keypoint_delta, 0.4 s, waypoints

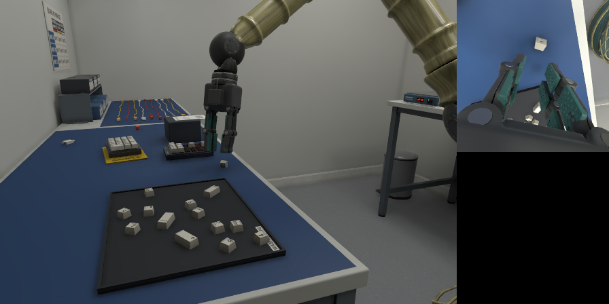R -27 201 742, -10 97 -23, 91 0 -41, 32. Camera 1129, 0 28 96, 100 1 0

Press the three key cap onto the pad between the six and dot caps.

R486501468523507552523507552
